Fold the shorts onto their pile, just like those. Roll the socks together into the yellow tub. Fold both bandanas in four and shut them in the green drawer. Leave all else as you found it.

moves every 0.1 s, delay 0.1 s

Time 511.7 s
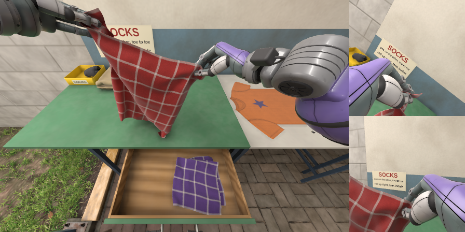C548 R515541330437571531497458591000t516548621i523556625m504554625r487549622e607553265 L449514338577536552556500417000t515457624i522448626m504453626r487453622e377500236 E500548

R499479500503495492500 L495508498500502500500
R500479501503495492500 L496508498500502500500
R499478500504496492500 L496508498
R499479500504496492500e496482510 L496507498500502500500
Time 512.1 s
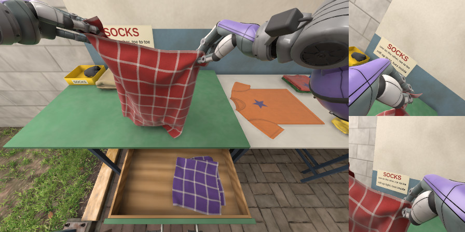C548 R516531330444577530485455588000t516548621i523556625m504554625r487549622e606545270 L447517338578536550554500416000t515457624i522448626m504453626r487453622e375504235 E500548

R499479500503495492500 L496508497
R499479500503495492500 L496508497500502500500
R499478500503495493500 L497508497
R499479500503496493500 L497507498500502500500
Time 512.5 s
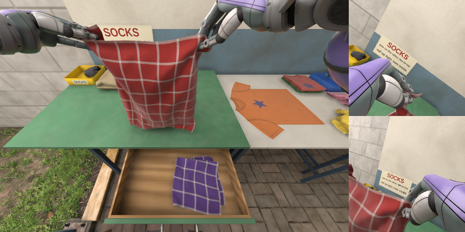C548 R515522330452582531474453584000t516548621i523556625m504554625r487549622e604538274 L445521336580537548551500414000t515457624i522448626m504453626r487453622e374509233 E500548

R500478500504496492500 L497507497499502501500
R499480500503496492500 L497506497
R500488500 L498504498500501500500
R500496500501499499500
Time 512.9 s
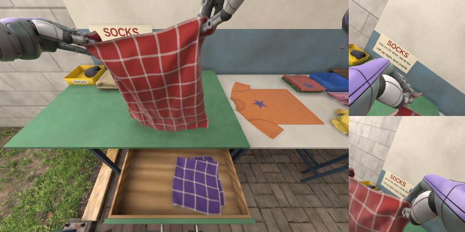C548 R515514330460586532463453580000t516548621i523556625m504554625r487549622e601531279 L444524335580537546550500413000t515457624i522448626m504453626r487453622e373514232 E500548

R501499500 L500500500
hold
hold
hold
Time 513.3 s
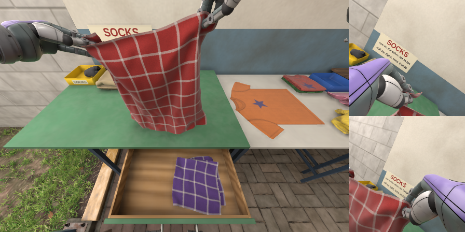C548 R515512330460586532462453580000t516548621i523556625m504554625r487549622e600531279 L444524335581537546549500413000t515457624i522448626m504453626r487453622e372515232 E500548

hold
hold
hold
R500500500
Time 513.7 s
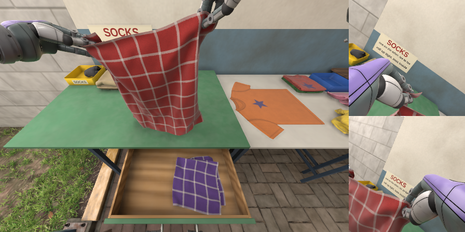C548 R515512330460586532462453580000t516548621i523556625m504554625r487549622e600531279 L444524335581537546549500413000t515457624i522448626m504453626r487453622e372515232 E500548

hold
hold
hold
hold
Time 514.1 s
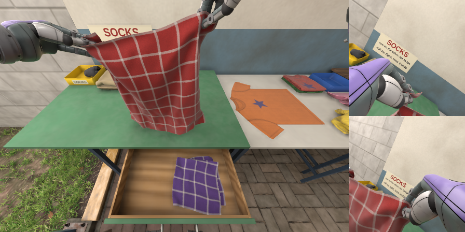C548 R515512330460586532462453580000t516548621i523556625m504554625r487549622e600531279 L444524335581537546549500413000t515457624i522448626m504453626r487453622e372515232 E500548

hold
hold
hold
hold
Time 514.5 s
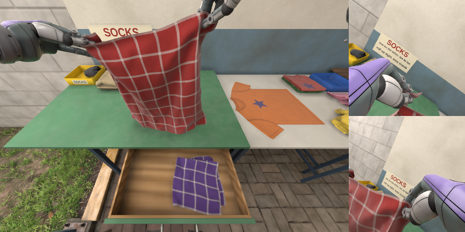C548 R515512330460586532462453580000t516548621i523556625m504554625r487549622e600531279 L444524335581537546549500413000t515457624i522448626m504453626r487453622e372515232 E500548

hold
hold
hold
hold
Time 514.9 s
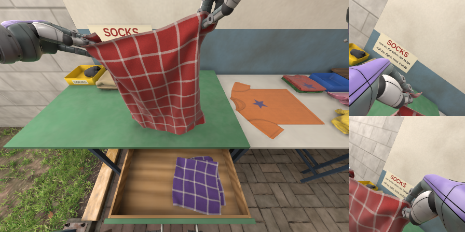C548 R515512330460586532462453580000t516548621i523556625m504554625r487549622e600531279 L444524335581537546549500413000t515457624i522448626m504453626r487453622e372515232 E500548

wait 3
Le498510501
Le498515503
Le498515503
hold
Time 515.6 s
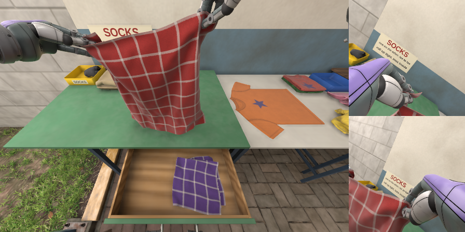C548 R515512330460586532462453580000t516548621i523556625m504554625r487549622e600531279 L444524335581537546549500413000t515457624i522448626m504453626r487453622e372518233 E500548

Le499507502
hold
Le499506502
hold
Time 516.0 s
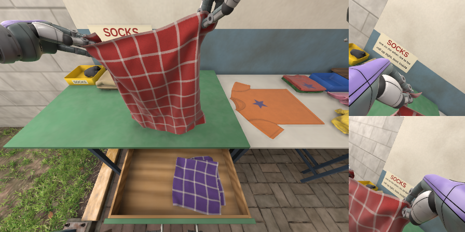C548 R515512330460586532462453580000t516548621i523556625m504554625r487549622e600531279 L444524335581537546549500413000t515457624i522448626m504453626r487453622e372521233 E500548

Le499505502
hold
hold
Le499502501
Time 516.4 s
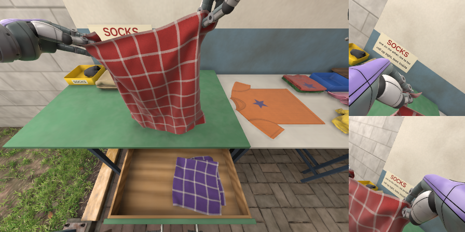C548 R515512330460586532462453580000t516548621i523556625m504554625r487549622e600530279 L444524335581537546549500413000t515457624i522448626m504453626r487453622e372522234 E500548

Le499503501
Le499503501
Re501497498 Le499502501
Le499503500
